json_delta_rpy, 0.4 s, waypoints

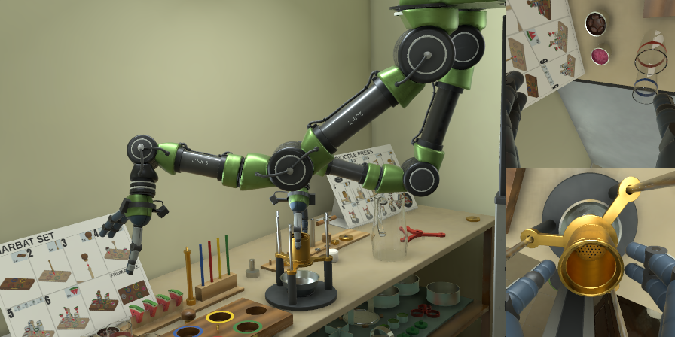R 477 19 178, 2 0 -100, 30 -95 1, 71, tips 0 -45 145, 12 43 147, -12 43 147. L 728 506 275, 47 14 -87, -80 49 -35, 126, tips 0 75 145, 12 -74 147, -12 -74 147. Base. Camera -222 1636 744, 45 -87 -20, -89 -45 -5

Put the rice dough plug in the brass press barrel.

{"right": {"position": {"x": -0.2, "y": 0.7, "z": 17.6}, "rotation": {"roll": 0.0, "pitch": 0.1, "yaw": 0.0}, "grip": 0.57, "thumb": {"thumb_x": 0.0, "thumb_y": 0.0, "thumb_z": 0.5}, "index": {"index_x": 0.0, "index_y": 1.4, "index_z": -0.1}, "middle": {"middle_x": 0.0, "middle_y": 1.4, "middle_z": -0.1}}, "left": {"position": {"x": -0.2, "y": 0.0, "z": 0.0}, "rotation": {"roll": 0.1, "pitch": 0.0, "yaw": 0.0}}}
